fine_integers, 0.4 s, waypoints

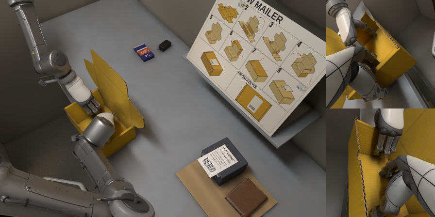R 442 -43 807, -2 2 -100, 50 87 1, 86, tips 10 -1 133, 25 101 136, 6 102 134, -11 103 131. L 447 106 821, 23 12 -96, -10 99 10, 40, tips 14 -25 134, 25 -80 135, 6 -82 135, -11 -79 131. Base. Camera 312 -652 1772, 32 49 -81, 82 -57 -2
44166,-4321,80705,-8016,-30091,-244,8610,1021,-97,13330,2450,10073,13563,616,10192,13362,-1141,10306,13089,44738,10618,82135,-1279,28949,1684,4002,1441,-2501,13364,2462,-8032,13521,641,-8215,13539,-1145,-7878,13136,0,0,0

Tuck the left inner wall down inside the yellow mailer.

44049,-4576,79656,-7991,-30023,-109,8484,1009,148,13361,2472,10184,13554,643,10207,13481,-1145,10289,13091,44696,11009,81661,-1307,28952,1478,4637,1317,-1953,13365,2509,-8182,13521,646,-8254,13543,-1146,-8218,13139,10,-2,-3
